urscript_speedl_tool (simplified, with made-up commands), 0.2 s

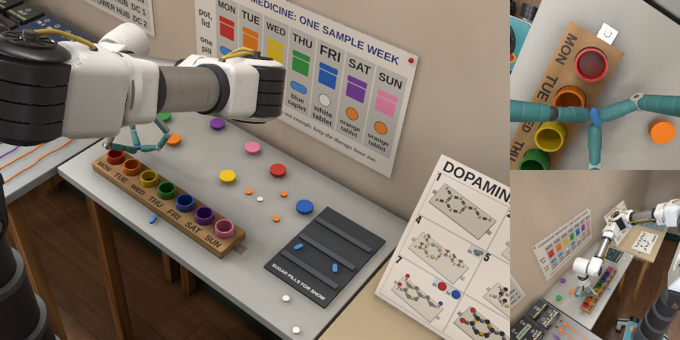R -241 969 1073, 0 100 0, 65 0 76, 10, tips 0 -12 166, 10 5 167, -10 5 167. Base. Camera 1805, 2 68 73, 100 -2 0

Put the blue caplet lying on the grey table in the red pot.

speedl(in_tool([0.094, -0.081, 0.038, 0.00, 0.00, 0.00]), a=5)
rq_move(255)
set_thumb([0.000, 0.000, 0.000])
set_index([0.000, 0.000, 0.000])
set_middle([0.000, 0.000, 0.000])
set_base([0.000, 0.000, 0.00])
